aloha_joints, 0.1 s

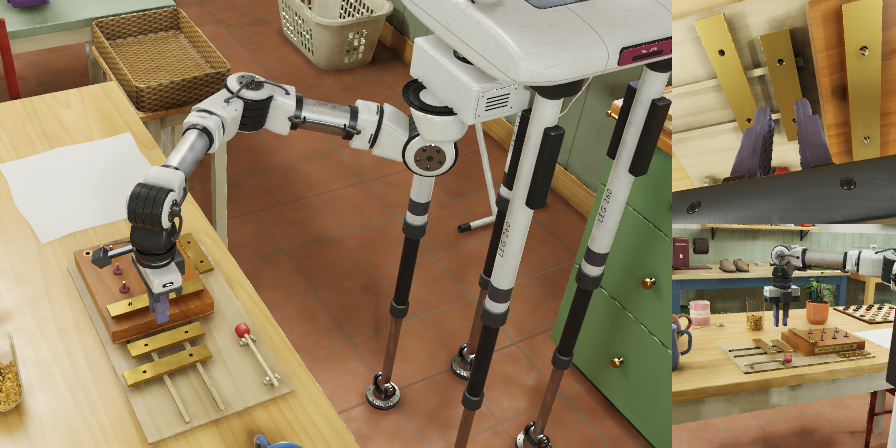R joints 32 101 -91 81 -79 91 48, 824 86 99, 1 0 -100, 1 -100 0, 20. Torso joints 518. Camera 1137 1139 1182, -41 -66 -63, -88 47 7
[0.566, 1.769, -1.585, 1.408, -1.378, 1.584, 0.832, 0.18, 0.518]

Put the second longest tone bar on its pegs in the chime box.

[0.544, 1.762, -1.593, 1.393, -1.384, 1.578, 0.837, 0.39, 0.518]
